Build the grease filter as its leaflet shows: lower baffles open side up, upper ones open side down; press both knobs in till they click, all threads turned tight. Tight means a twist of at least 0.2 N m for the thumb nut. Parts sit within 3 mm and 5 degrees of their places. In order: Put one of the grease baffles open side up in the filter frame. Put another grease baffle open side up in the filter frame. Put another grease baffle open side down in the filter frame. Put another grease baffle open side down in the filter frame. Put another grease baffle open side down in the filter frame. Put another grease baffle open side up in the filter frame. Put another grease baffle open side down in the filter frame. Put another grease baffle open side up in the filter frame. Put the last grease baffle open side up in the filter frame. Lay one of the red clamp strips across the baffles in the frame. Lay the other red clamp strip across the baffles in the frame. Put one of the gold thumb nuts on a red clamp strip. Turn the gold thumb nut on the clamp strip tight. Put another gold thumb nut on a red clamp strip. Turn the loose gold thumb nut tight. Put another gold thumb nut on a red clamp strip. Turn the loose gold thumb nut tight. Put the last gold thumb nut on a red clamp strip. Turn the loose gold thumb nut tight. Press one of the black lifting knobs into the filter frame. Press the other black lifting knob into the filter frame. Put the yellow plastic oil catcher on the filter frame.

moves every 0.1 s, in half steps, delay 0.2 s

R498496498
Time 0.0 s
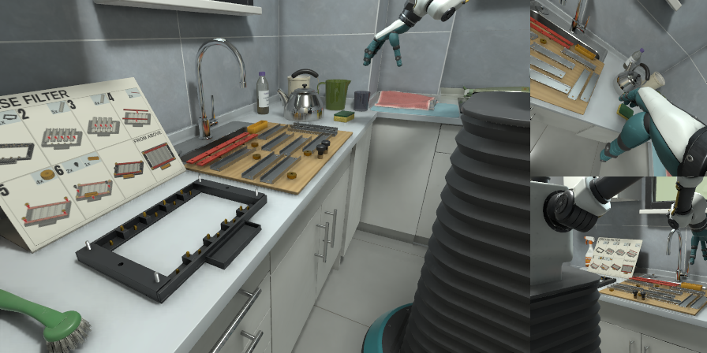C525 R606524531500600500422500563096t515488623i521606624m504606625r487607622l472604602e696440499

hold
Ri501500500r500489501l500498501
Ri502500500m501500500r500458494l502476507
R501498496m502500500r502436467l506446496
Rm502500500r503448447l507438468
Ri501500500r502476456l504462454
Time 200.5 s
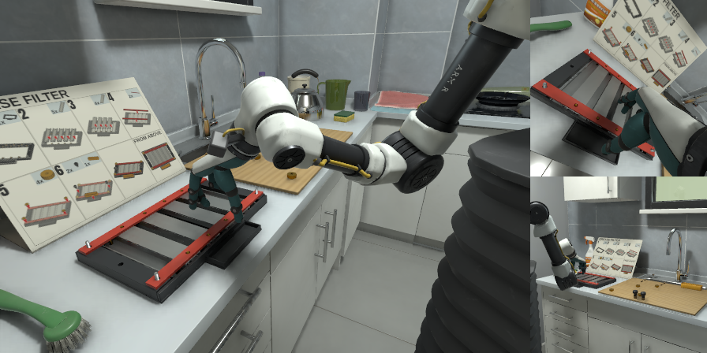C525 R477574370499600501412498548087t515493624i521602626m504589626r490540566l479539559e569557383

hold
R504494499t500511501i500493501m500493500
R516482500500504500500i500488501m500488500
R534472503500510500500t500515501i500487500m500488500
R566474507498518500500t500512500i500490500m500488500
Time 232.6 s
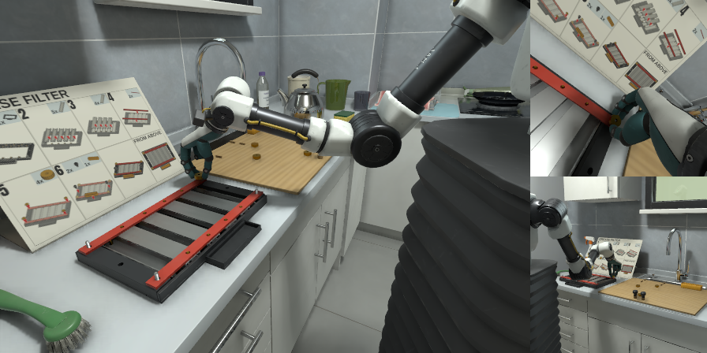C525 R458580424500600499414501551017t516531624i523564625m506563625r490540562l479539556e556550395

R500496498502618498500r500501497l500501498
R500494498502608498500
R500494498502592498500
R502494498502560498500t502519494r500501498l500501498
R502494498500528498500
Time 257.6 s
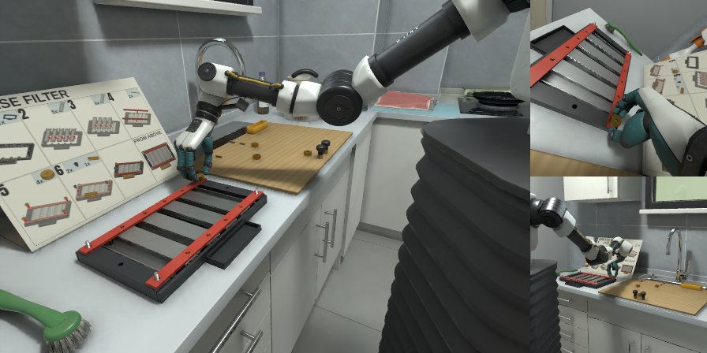C525 R458580424500600500441500419027t515526624i524568626m506568626r490540566l478539559e543532415

R502496498
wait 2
R505498497500502500500t500503501i500494500m501495500
R505498497500508500500
R505498497502528500500t500504501i500494500m500494500
R502496498502550500500t500505500i500499500m500499500
R504498499500578500500t500505499i499496499m500497499
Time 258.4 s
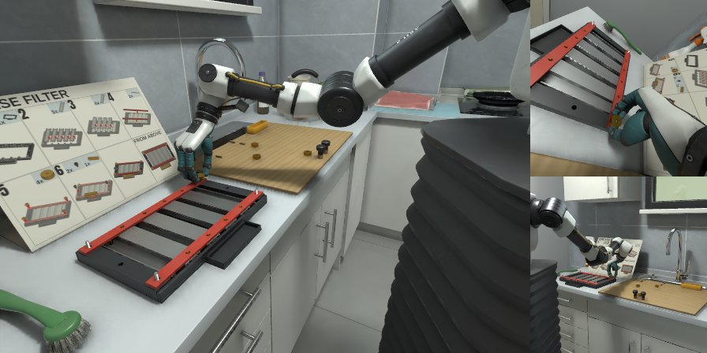C525 R458580424500600500438500421021t515528625i524564626m507564626r490540566l478539559e544533415

R502498498500596500500t501513496i499492498m500492497r500501498l501500498
R503498496500610500500t503520493i498487496m499488495r500500497
R503496496502614500500t504522492i498487495m499487494l501501497
R500496498502616500500t504523492i497487495m499486494r500500497
R500496498502618500500r500500497l501500498
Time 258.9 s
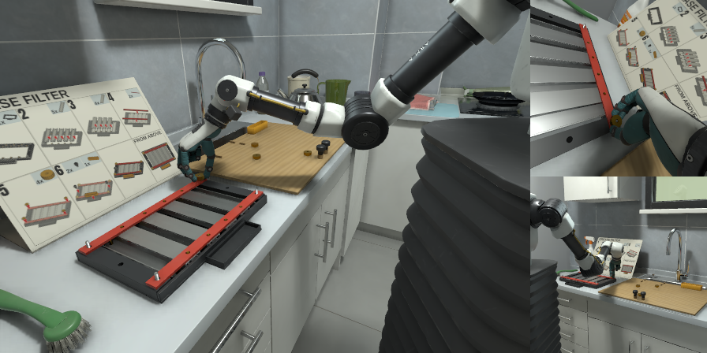C525 R458580424501600500402501481016t514531624i524562626m506563626r490540564l479540558e556545411

R500496498502618500500t505522492r500500497l500500498
R500496498502616500500t505521493i498488496m499488495r500500497l500500498
R502496500502616500500t507523492m499486494l500500498
R502496500502618498500i498488496r500501497l500501498
R502496500500618498500t511523492i498490497l500501498
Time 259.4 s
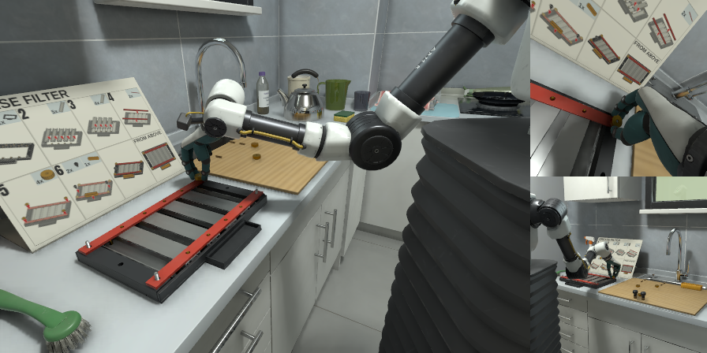C525 R458581423500600499427501569016t511531624i524560625m506563626r490540560l479540554e554549392

R504496499500612498500t514524492m499483493l500501498
R502494498502580500500t515524492i497489496m500488495r500501499l500501498
R502494498
Rt515524491i496488495r500501499
hold
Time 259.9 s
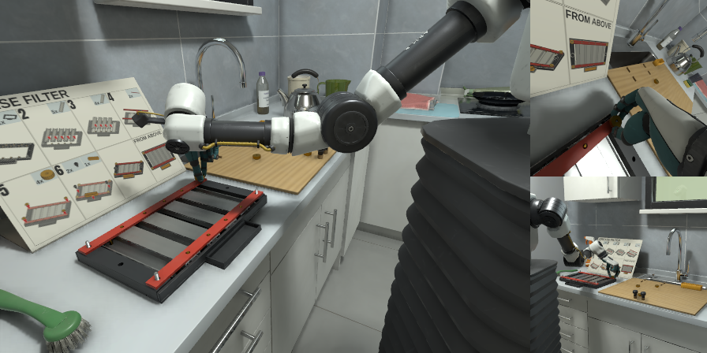C525 R458581424500600500500500600015t509531624i525560625m506562625r490541557l478542551e538537384

hold
R496494497500498502500t509513497i499492498m499494498
R496494497500492502500t500501500i500499500m500499500
R498494498498472502500t500498500i500502500m500502500
R498494498498450500500t500496500i500504500m500504500
